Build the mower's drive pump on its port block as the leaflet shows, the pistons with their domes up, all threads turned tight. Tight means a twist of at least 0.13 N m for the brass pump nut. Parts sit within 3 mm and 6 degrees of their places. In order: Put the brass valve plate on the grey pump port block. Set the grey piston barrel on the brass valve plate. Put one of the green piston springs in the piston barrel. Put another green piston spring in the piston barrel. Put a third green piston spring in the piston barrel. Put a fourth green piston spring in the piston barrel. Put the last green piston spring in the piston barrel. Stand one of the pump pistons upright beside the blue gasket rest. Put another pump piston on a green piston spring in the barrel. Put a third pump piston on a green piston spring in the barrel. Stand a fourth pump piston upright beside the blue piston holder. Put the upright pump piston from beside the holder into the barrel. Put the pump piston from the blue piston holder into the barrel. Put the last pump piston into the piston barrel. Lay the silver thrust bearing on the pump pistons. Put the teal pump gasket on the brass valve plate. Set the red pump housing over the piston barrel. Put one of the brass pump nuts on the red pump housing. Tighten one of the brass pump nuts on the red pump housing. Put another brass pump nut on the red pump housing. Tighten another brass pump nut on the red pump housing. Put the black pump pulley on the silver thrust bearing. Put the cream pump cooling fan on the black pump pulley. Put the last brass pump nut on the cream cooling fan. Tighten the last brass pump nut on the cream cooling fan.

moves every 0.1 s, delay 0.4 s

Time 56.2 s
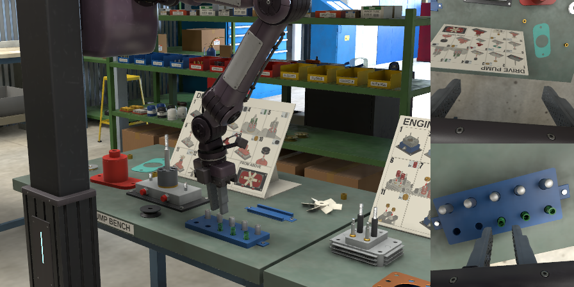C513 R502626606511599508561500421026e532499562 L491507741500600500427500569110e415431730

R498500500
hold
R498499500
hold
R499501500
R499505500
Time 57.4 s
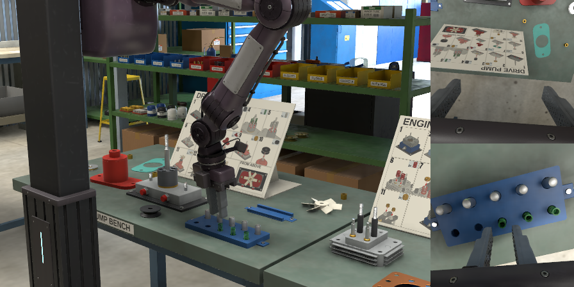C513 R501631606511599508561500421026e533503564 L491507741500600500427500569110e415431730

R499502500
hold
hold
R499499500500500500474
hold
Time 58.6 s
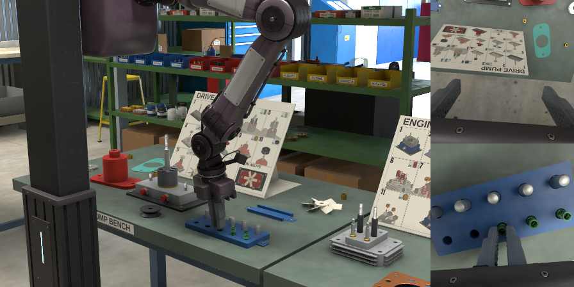C513 R501636606511599508561500421010e534508567 L491507741500600500427500569110e415431730

R497491502500501499500
R492484510500504499500
R485479520500506500500
R479478528500509500500
R473479535500512500500
R469481537500513500500
R468483536500513500500
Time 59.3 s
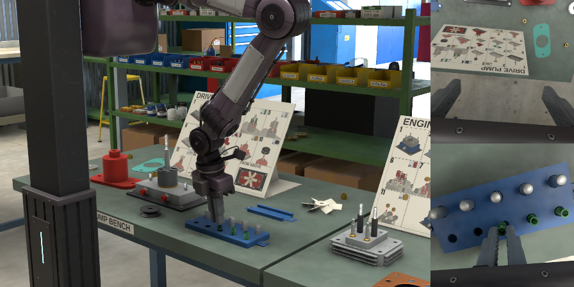C513 R499631609511599508558500418010e534506567 L492507741500600500427500569110e415431731

R471486532500511500500e495537526
R474489528500510500500e485543521
R478491524499509500500e474548513
R483494518499507500500e467544507
R487496514499506499500e465539503
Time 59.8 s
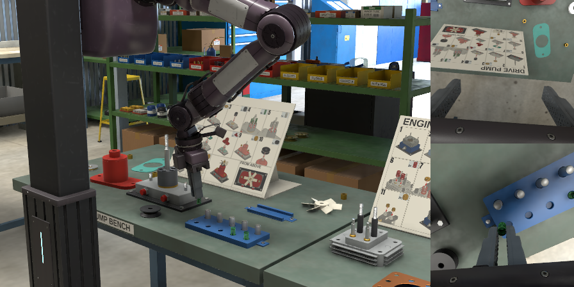C513 R485621628513599505538500408010e534520578 L491507741500600500427500569110e415432730

R487496514500505500500e457537498
R487496515500504500500e440537488
R488497514500504499500e429531480
R484496518500507499500e420524483
R478493529500510499500e424520498
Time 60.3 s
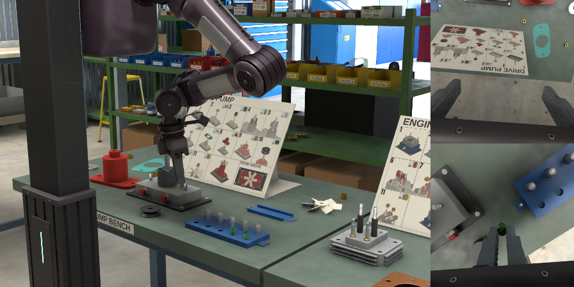C513 R475616641513599504525500403010e516543581 L491507741500600500427500569110e415431730

R474492538500512499500e446516516
R475492545500513499500e467515531
R480494547500513499500e478514539
R486496546501512500500e484511542
R492497539501509500500e490508537
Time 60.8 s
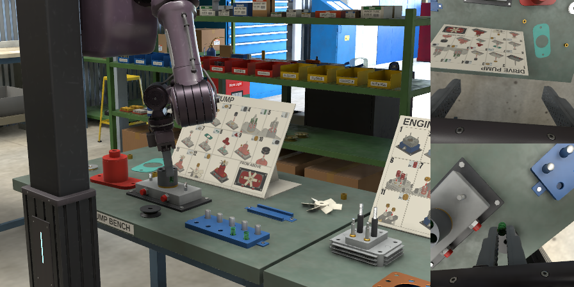C513 R466614653513599501511500401010e478556578 L491507740500600500427500569110e416431730

R497498526501506500500e497504525
R499500513501504500500e502502513
Re503501505
hold
R500499499
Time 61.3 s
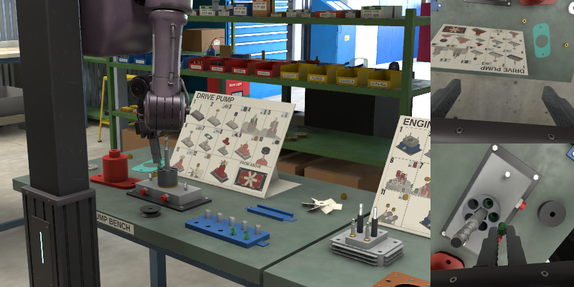C513 R459612676514599498489499401010e470561597 L491508741500600500427500569110e416431730

hold
hold
hold
R500500499
hold
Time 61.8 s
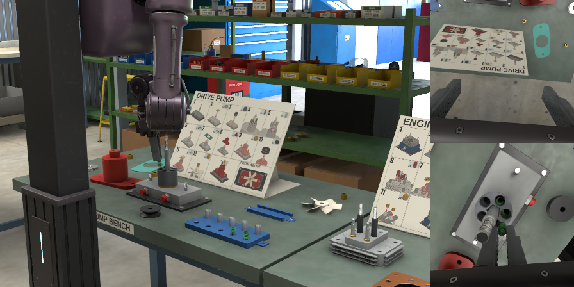C513 R459612678513599498486500401010e471561598 L491507741500600500427500569110e416431730

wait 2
R501500501
R501501503
R500503505
R500505506
R500506503
R500507501
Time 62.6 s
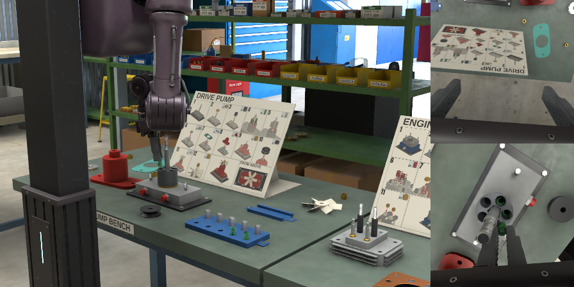C513 R459612679514599498487500401010e471561599 L491507741500600500427500569110e415431730

R499508499
R500508499
R500507499
R500505499
R499502499
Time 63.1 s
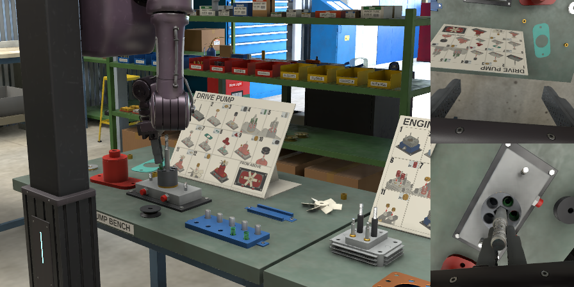C513 R460616681514599498487500401010e474562601 L491507741500600500427500569110e415431730

hold
hold
hold
R500500499500500500510
R500500499500500500507
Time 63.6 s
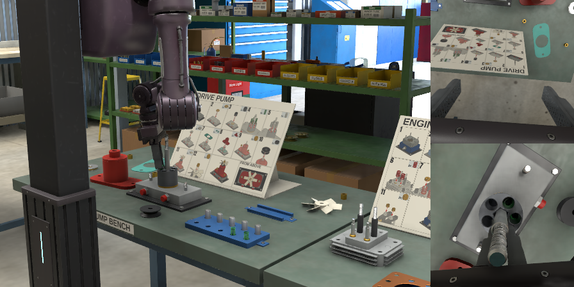C513 R460618681513599498487500401010e477562602 L491507741500600500427500569110e415431730

hold
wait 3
R499498499
R499495499
R499491499
R498487499
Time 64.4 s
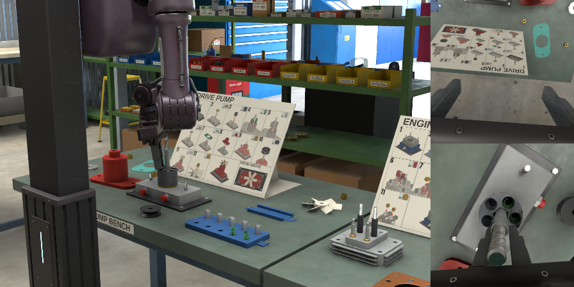C513 R460619681513599498487500401017e477562602 L491507741500600500427500569110e415431730

R497487499
R498490500
R499494499
R500497499
hold
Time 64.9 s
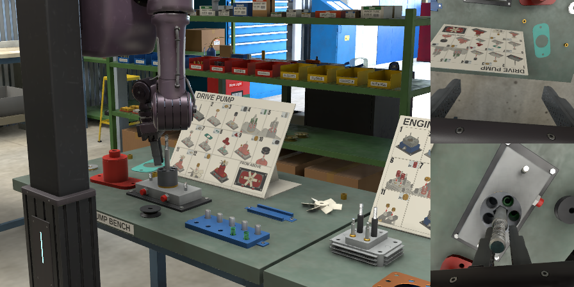C513 R459614681513599498487500401017e472561601 L491507741500600500427500569110e415431730

hold
hold
R501500499500500499500
R505501498500500498500
R510503496500500497500
R516504495500500496500
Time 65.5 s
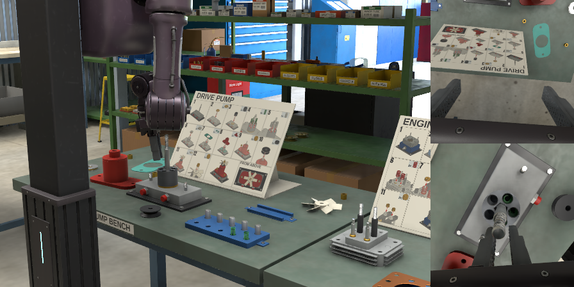C513 R459612681513599498487500401017e471561601 L491507741500600500427500569110e416431730

R522505495500500495500
R528505496502501493500
R526502505506503494500
R516497518510505498500
R507493532514507502500
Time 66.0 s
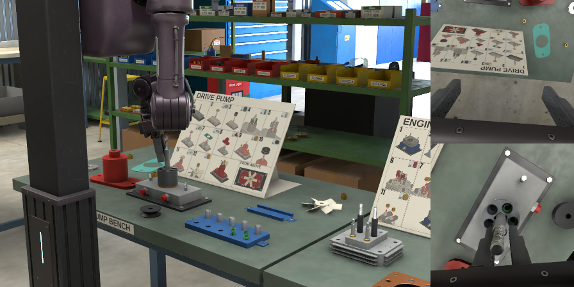C513 R464613680519598498487500401018e476561600 L491507741500600500427500569110e415431730

R502487546518508505500
R502501505499500500500 B500500500
R502502505496499499500
R499503508498500499507 L496504515
R498502507
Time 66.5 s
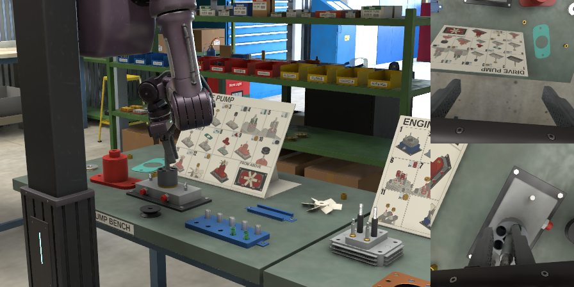C513 R470614682524597510481515403026e492560601 L490506738500600501428500569110e416432730

hold
hold
hold
Re510498500
Re515496498
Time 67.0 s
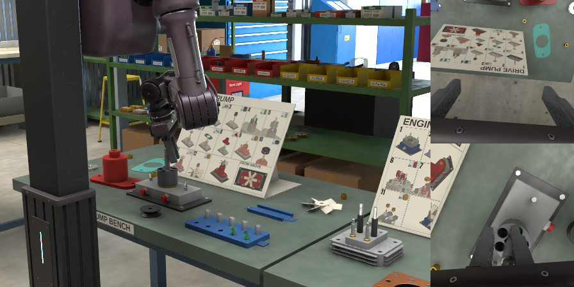C513 R471613682524597509483513402027e489560600 L491507740500600500428500569110e416432730

Re515496499
hold
Re512497501
hold
Re511497502
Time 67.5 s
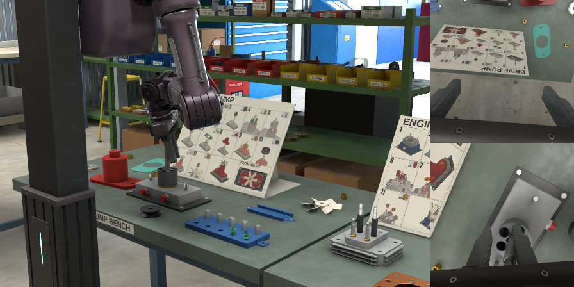C513 R471613682524597508482513402027e492559598 L491507740500600500428500569110e416432730

R498502505
R498500505
R498495504
R498487503
R497475503e497500498
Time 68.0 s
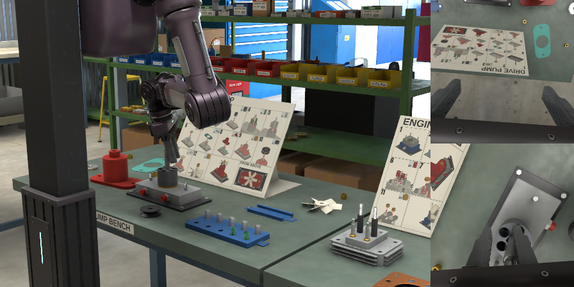C513 R471613682524597508482513402027e496558597 L491507740500600500428500569110e416432730

R496464502501501501503
R496461499
R497459499
R498461499
R499464499
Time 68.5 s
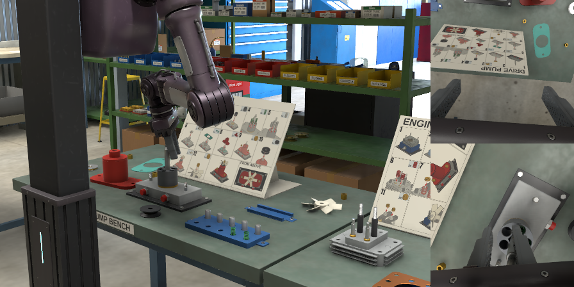C513 R472607683524597509482513403026e495558596 L492508741500600500427500569110e415431730

R500470499
R500479499
R500488499
R499495499
hold
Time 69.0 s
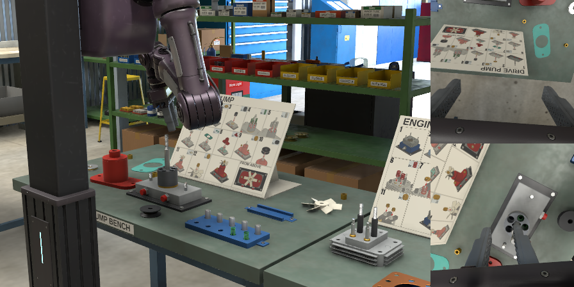C513 R471586683523597509481514403029e488560598 L491507741500600500428500569110e415431730

hold
hold
R499499500
R499498502502500499500
R499497507505501499500
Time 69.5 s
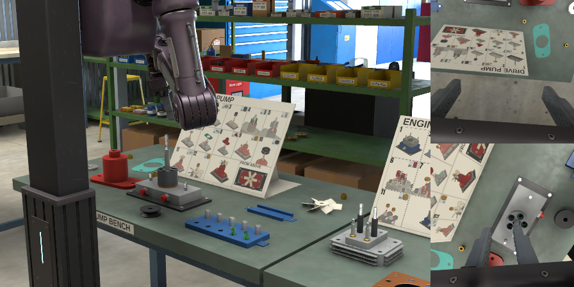C513 R471582683523597509481514403029e487560599 L491507741500600500428500569110e415431730

R499495512507502499500
R498493517510503500500
R497491521512503500500
R495488524514503501500
R493486526516503502500e514497513
R491484528518503503500e515496514
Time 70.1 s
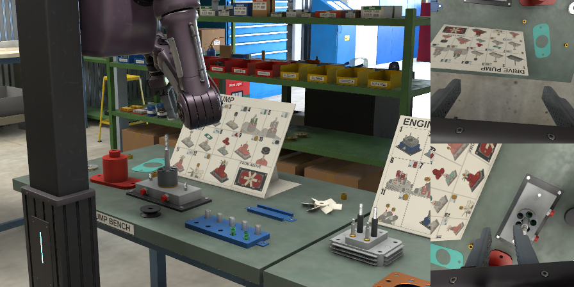C513 R471580688525595518478524405029e491559601 L491507741500600500428500569110e415431730

R489482529519503505500e519493516
R486481528519502507500e522490517
R482480527519500509500e523488518
R479480525518499511500e524487519
R477482521516499513500e525484519
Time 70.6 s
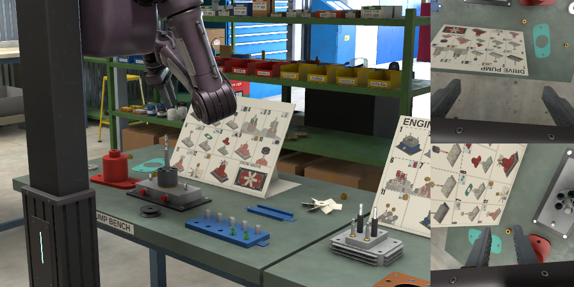C513 R467572703523586545471550419029e501557610 L491507741500600500428500569110e415431730

R475484516513497515500e525482519
R474487511511496516500e525478518
R475492505507496517500e526476517
R477497499503495517500e525474516
R480502493498495517500e524470516
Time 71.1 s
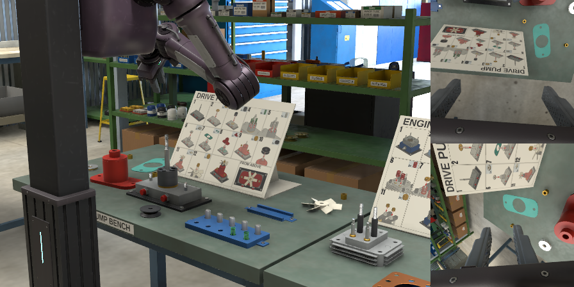C513 R456562717506571570459566437029e515548621 L491507741500600500428500569110e415431730

R484507488494496517500e522468514
R491511483489498516500e523465513
R498515479485500514500e521462513
R505517476482502511500e520460512
R513518474480505509500e518460508
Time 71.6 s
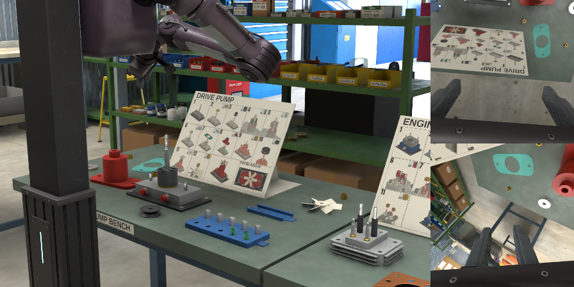C513 R445561716479566572445553436029e529532630 L491507741500600500428500569110e415431730

R520518472478509507500e516459506
R526516470477512505500e513459504
R531513470476514503500e511460502
R535511470476517501500e509462500
R537507471477519499500e506464499
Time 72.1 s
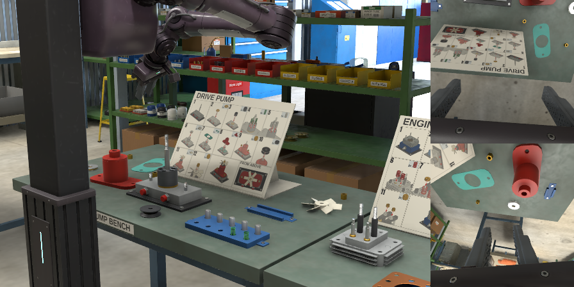C513 R449571703468581549431516429029e539511635 L491507741500600500428500569110e415431730

R538503471479520497500e505465497
R538500472480521496500e503466498
R536497473482522495500e500469498
R533495475484522494500e499474497
R530493478485521494500e499476497
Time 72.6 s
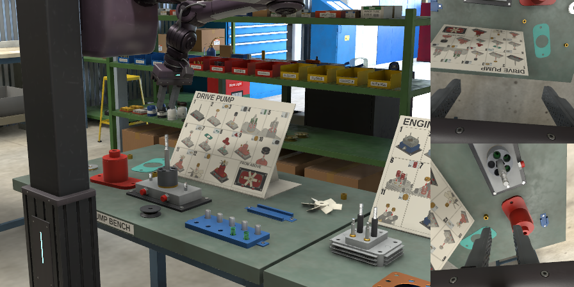C513 R469576687478595521411490455029e544491635 L491507741500600500428500569110e415431730

R526492480487519494500e500478496
R523491483490517495500e498480496
R519492484491515495500e499484496
R515492487493513495500e498488498
R511494489495510496500e499490497
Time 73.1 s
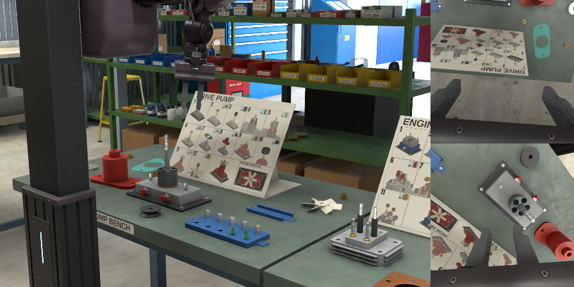C513 R487573674491600498400491497029e544476632 L491507741500600500428500569110e415431730

R506495492497507498500
R503497496498504499500
R501499498
hold
hold
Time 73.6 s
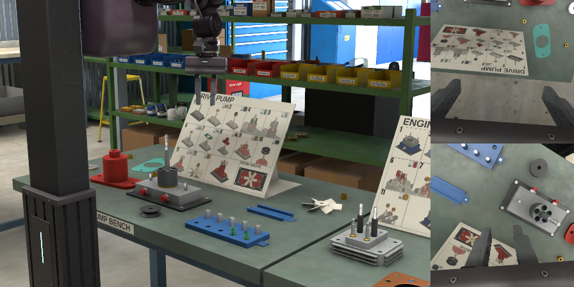C513 R494570667496599487402499520029e544470629 L491507741500600500428500569110e415431730

hold
hold
R498499499
hold
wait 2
R500503494500500499497
